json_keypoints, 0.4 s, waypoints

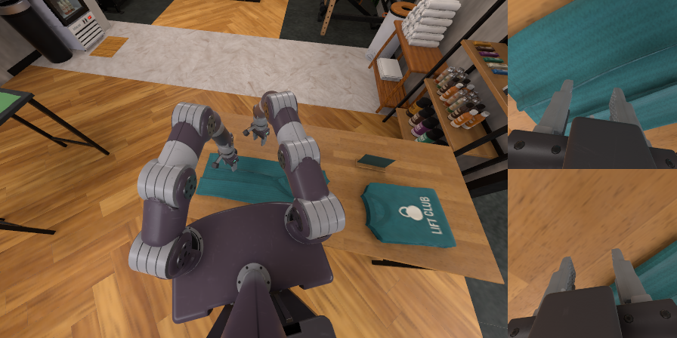R 573 -169 69, 1 0 -100, -83 -56 -1, 49. L 446 17 70, -1 1 -100, -83 -56 0, 49. Base. Camera 6 -14 862, 44 -10 -89, -21 -98 0
{"right": {"points": [571.9, -169.0, 189.4, 601.2, -149.7, 69.6, 544.1, -188.4, 69.2]}, "left": {"points": [447.5, 16.5, 190.5, 417.8, -1.8, 70.6, 475.0, 36.7, 70.4]}, "base": [0.0, 0.0, 0.000]}

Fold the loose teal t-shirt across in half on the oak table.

{"right": {"points": [571.7, -169.6, 189.2, 601.2, -150.1, 69.5, 544.0, -188.8, 69.0]}, "left": {"points": [447.4, 16.0, 190.5, 417.7, -2.2, 70.6, 474.9, 36.3, 70.4]}, "base": [-10.8, -25.8, 0.241]}
